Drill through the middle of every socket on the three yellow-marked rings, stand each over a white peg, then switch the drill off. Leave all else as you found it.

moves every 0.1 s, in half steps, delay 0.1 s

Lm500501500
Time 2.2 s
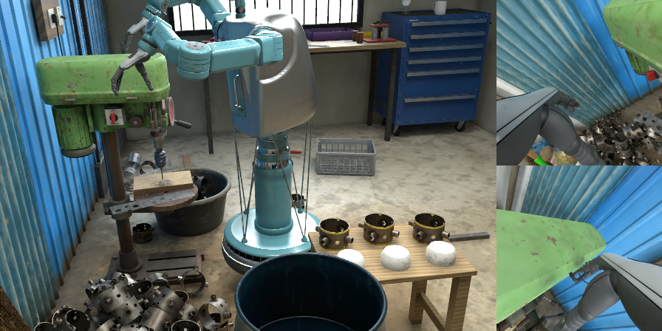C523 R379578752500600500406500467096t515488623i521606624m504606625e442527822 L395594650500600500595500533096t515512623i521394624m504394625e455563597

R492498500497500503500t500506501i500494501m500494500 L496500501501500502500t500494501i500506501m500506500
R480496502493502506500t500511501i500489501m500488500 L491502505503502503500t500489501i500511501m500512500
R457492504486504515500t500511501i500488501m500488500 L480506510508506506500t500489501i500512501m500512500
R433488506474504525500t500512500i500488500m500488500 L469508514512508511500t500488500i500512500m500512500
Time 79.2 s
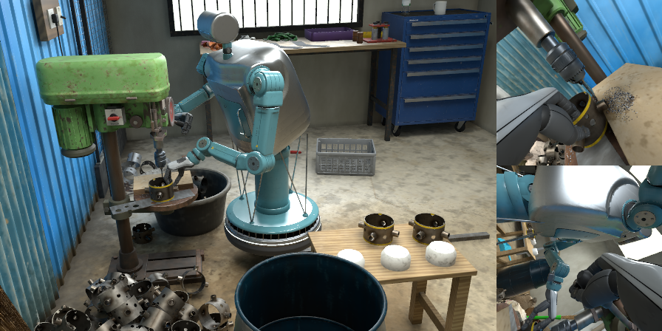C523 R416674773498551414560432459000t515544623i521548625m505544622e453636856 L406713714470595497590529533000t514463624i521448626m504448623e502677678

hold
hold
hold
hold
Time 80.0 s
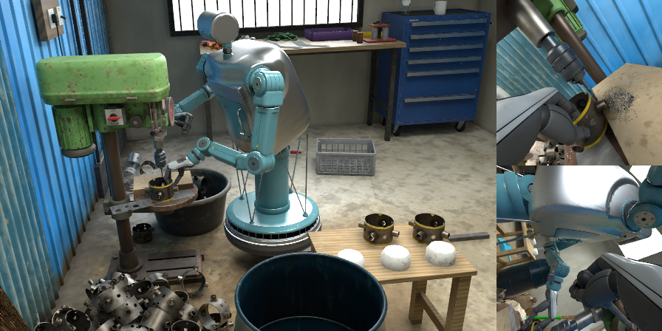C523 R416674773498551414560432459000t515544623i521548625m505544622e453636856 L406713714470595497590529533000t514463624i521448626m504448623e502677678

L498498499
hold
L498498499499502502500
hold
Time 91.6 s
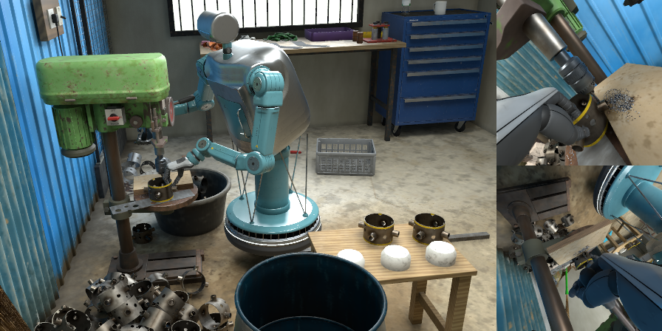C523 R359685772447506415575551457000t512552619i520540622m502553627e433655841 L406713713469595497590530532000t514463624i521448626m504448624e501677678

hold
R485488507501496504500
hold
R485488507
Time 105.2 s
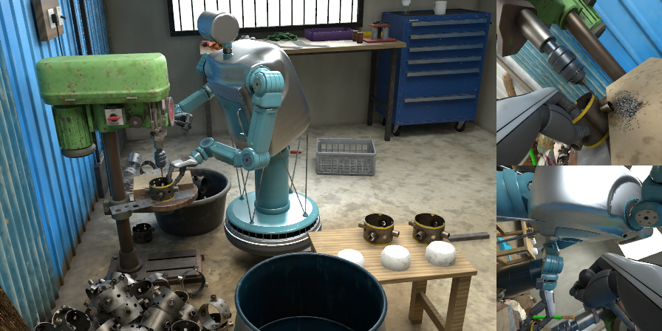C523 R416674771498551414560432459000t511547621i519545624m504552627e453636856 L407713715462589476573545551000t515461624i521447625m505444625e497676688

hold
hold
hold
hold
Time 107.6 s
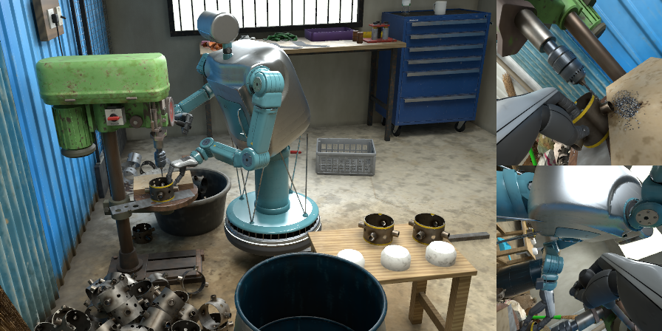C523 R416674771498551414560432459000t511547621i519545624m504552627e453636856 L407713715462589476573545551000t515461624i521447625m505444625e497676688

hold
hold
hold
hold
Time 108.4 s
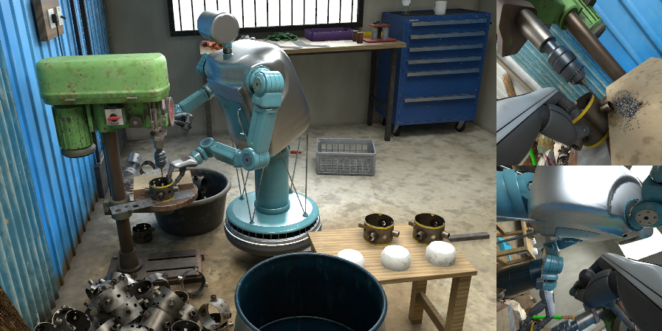C523 R416674771498551414560432459000t511547621i519545624m504552627e453636856 L407713715462589476573545551000t515461624i521447625m505444625e497676688

hold
hold
hold
hold
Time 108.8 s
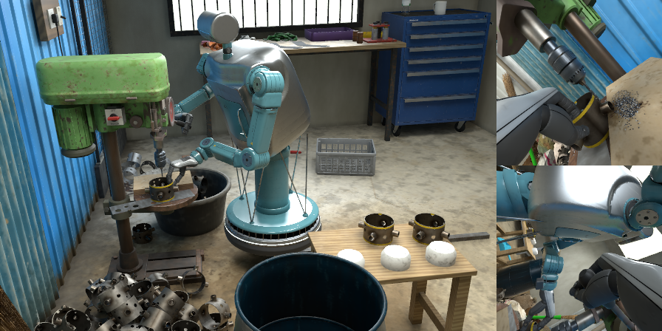C523 R416674771498551414560432459000t511547621i519545624m504552627e453636856 L407713715462589476573545551000t515461624i521447625m505444625e497676688

hold
hold
hold
hold
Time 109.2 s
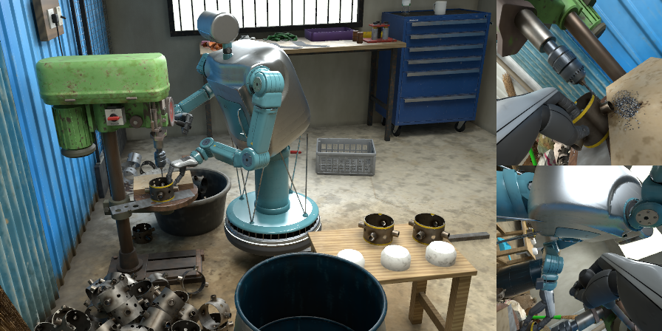C523 R416674771498551414560432459000t511547621i519545624m504552627e453636856 L407713715462589476573545551000t515461624i521447625m505444625e497676688

hold
R481516508499498517500
R462536507500498535500t511521489i499487493m501488493
R450546507501498544500t512531480i498478487m501483490
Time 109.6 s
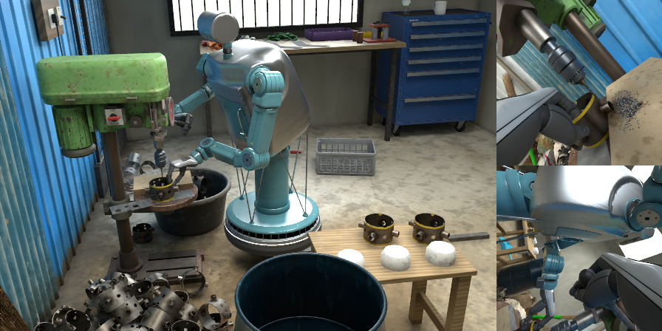C523 R415676771496551414564435459000t511548621i520545624m504552627e452637855 L407713715462589476573545551000t515461624i521447625m505444625e497676688

R445542506501498544500t512532479
R449534505501498537500
R458524506501500531500
R469514507501500523500t511532479
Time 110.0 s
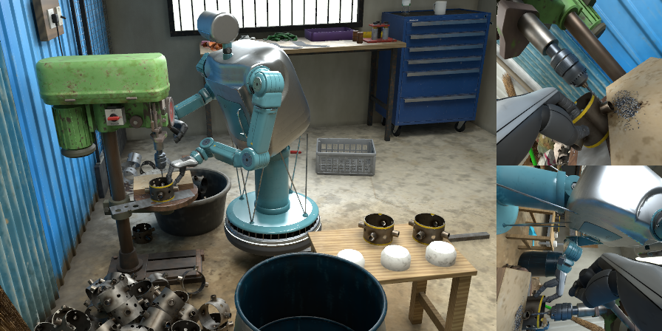C523 R404685771481547414581457459000t512549621i521542623m504552627e448643852 L407713715462589476573545551000t515461624i521447625m505444625e496676688

R477508507500500515500
R479508506500500508500t508529482i497479487 L500500500500498500500
R481508506
L500500500
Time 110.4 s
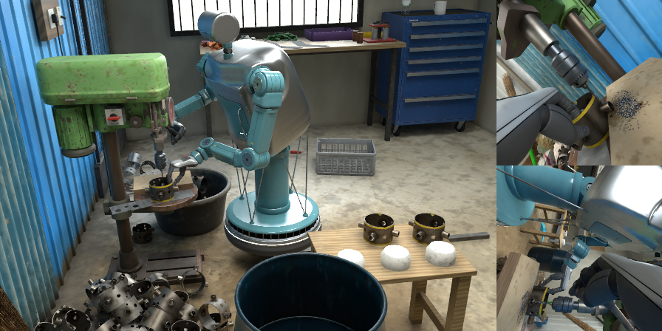C523 R401686771475545414585467458000t512549620i521543623m504552627e448645851 L407713715462589476573545551000t516461624i521447625m505444625e496676688

R483508507
R483506507499496502500
R483506507
R483506507
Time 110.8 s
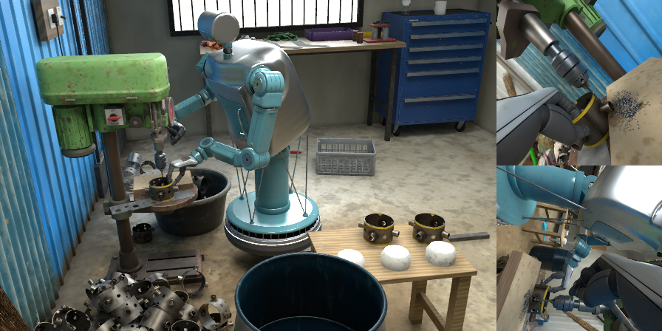C523 R401687771473545415585469457000t512549621i521543623m504552627e448645851 L407713715462589476573545551000t516461623i521447625m505444625e496676688

hold
R483506507
R483506507498494501500 Lt504491497
hold
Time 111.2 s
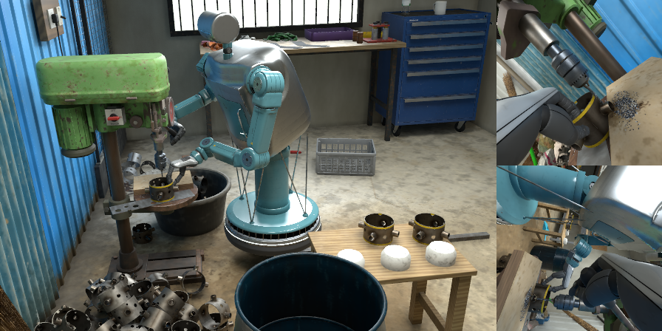C523 R400687771473545415585469457000t512549621i521543623m504552627e448645851 L407713715462589476573545551000t516461623i521447625m505444625e496676688

hold
R483506507498496501500
hold
R483504507499496502500
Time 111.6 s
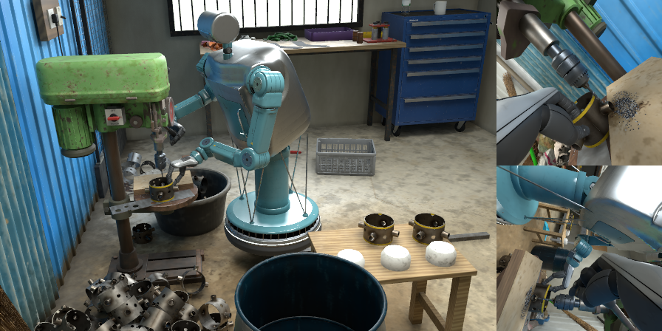C523 R400687771473545415585469457000t512549621i521543623m504552627e448645851 L407713715462589476573545551001t516461624i521447625m505444625e496676688

hold
hold
R485504507498494501500
R485504507
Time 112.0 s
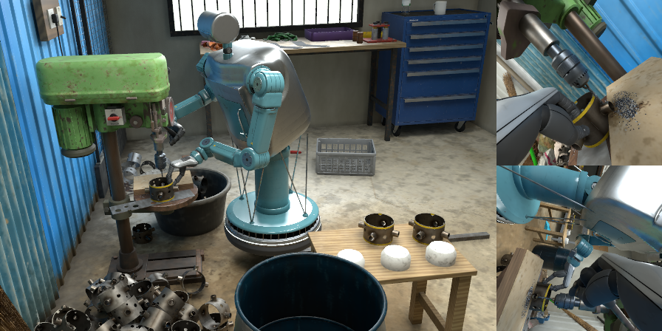C523 R399687771472545415585471457000t512549621i521543623m504552627e448645851 L407713715462589476573545551001t516461624i521447625m505444625e496676688

R485504507
R485504507498496501500
R485504507
R485504507e483510493
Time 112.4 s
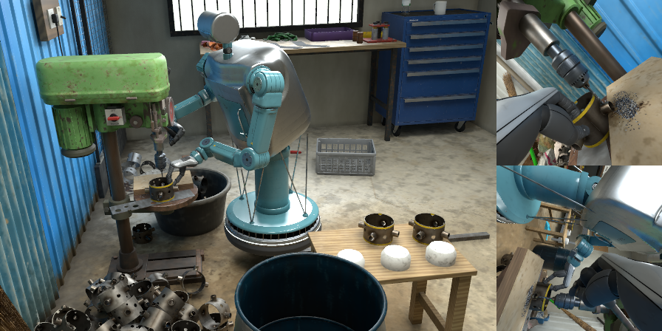C523 R399687771472544415586471457000t512549621i521543623m504552627e447645851 L407713715462589476573545551001t516461624i521447625m505444625e496676688

R485504507498494501500
R485504507
R487504506498494501500
Lt503491498m500504498
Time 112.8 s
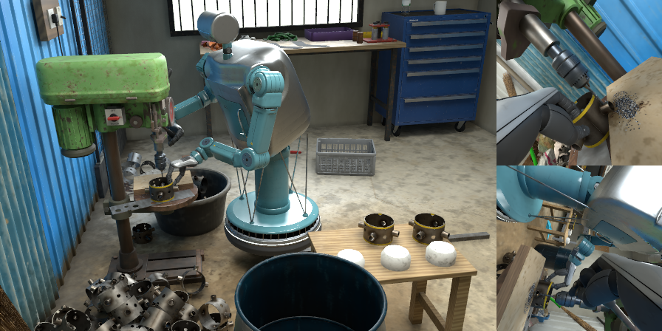C523 R397688771472544415586472457000t512549621i520542622m504552627e447646850 L407713715462589476573545551000t516461624i521447625m505444625e496676688

hold
R498498507500498500500
R496498507
hold
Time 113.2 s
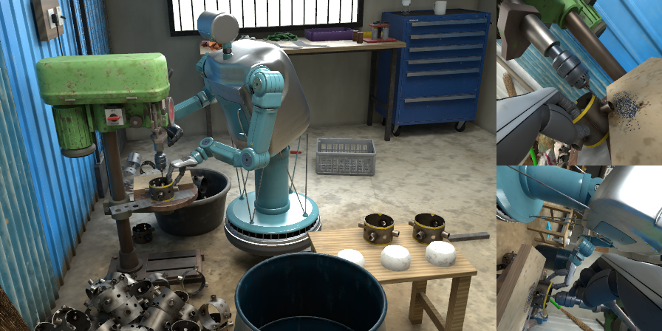C523 R397688771472543414587473458000t512549621i520542622m504552627e446647850 L407713715462589476573545551001t516461624i521447625m505444625e496676688

hold
R498498507500498500500
hold
R496498507
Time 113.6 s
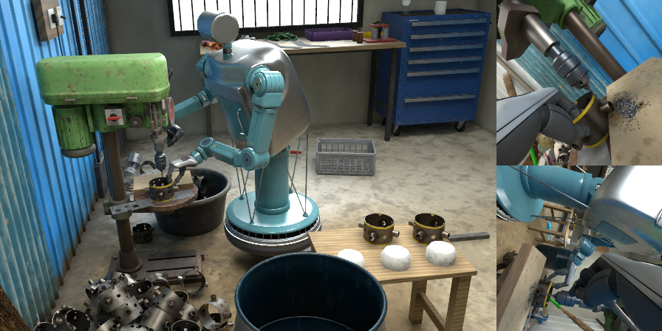C523 R397688771472543414587473458000t512549621i520542622m504552627e446647850 L407713715462589476573545551001t516461624i521447625m505444625e496676688

R496498507500498500500
hold
R498498507
R498498507500496500500
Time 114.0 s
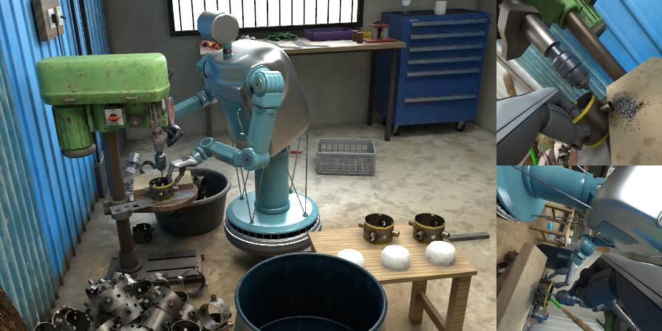C523 R396689771471543415587474458000t512549621i520542622m504552627e446647850 L407713715462589476573545551001t516461624i521447625m505444625e496676688

hold
R496498507500498500500
hold
hold
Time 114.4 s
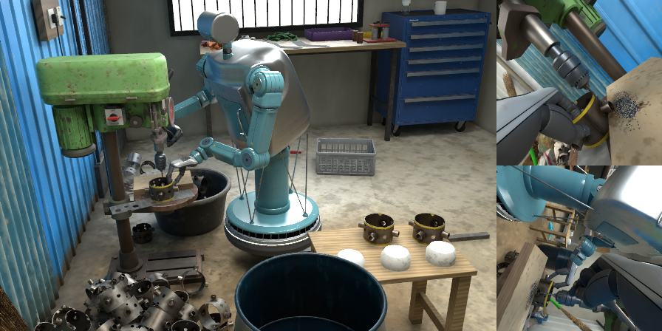C523 R396689771471543414587475458000t512549621i520542622m504552627e446647850 L407713715462589476573545551001t516461624i521447625m505444625e496676688

hold
hold
R467506508500498521500
R435514507500498542500
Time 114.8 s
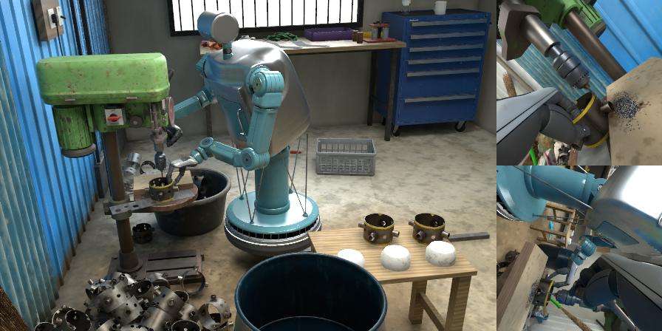C523 R396689771471543414587475458000t512549621i520542622m504552627e446647849 L407713715462589476573545551001t516461624i521447625m505444625e496676688

R419512508501498552500
R414504507502498554500
R411494508502498556500
R412486508502498556500
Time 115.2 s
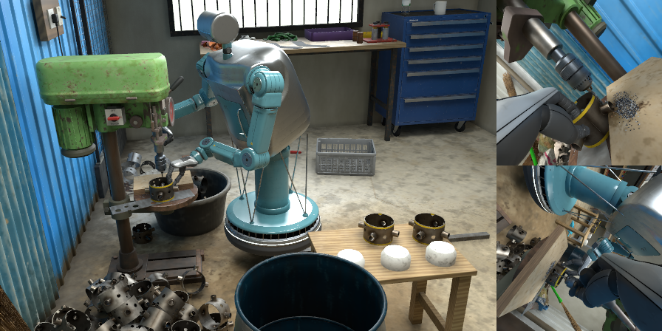C523 R380691771458530414591507458000t512549621i520542622m504552627e440651846 L407713715462589476573545551001t516461624i521447625m505444625e496676688

R421480507501498552500
R431476508501500546500
R450478509502500533500
R469482507503500522500
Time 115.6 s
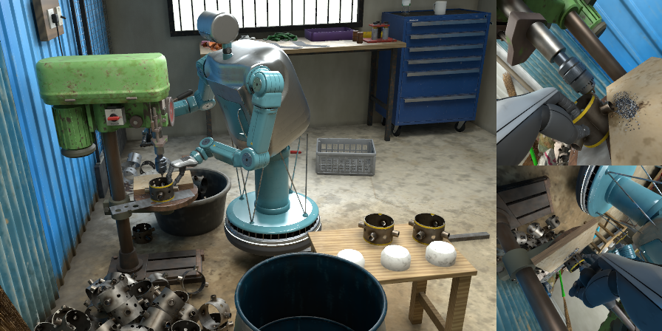C523 R365688771451514414583537458000t512549621i520542622m504552627e433654842 L407713715462589476573545551001t516461624i521447625m505444625e496676688

R481488508503500511500
R484488509502500506500
hold
R485490507
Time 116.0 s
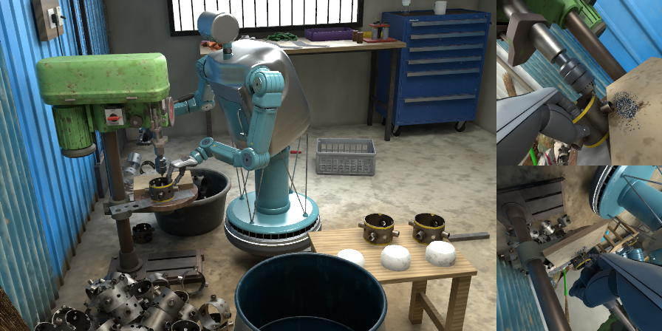C523 R361686772448508415577548458000t512549621i520542623m504552627e434655841 L407713715462589476573545551001t516461624i521447625m505444625e496676688

R485490507503496503500
hold
R485488507
hold
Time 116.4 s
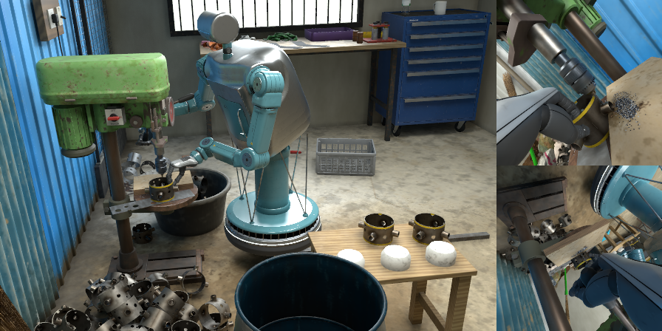C523 R360686772448507415576549457000t512549621i520542622m504552627e434655841 L407713715462589476573545551001t516461624i521447625m505444625e496676688

hold
R485488507503496503500
hold
R485488507
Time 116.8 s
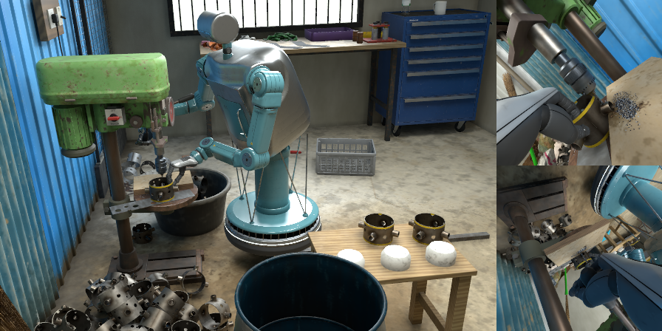C523 R360686772448507415576549457000t512549621i520542622m504552627e433655841 L407713715462589476573545551001t516461624i521447625m505444625e496676688

hold
R485488507503496503500
hold
R485488507
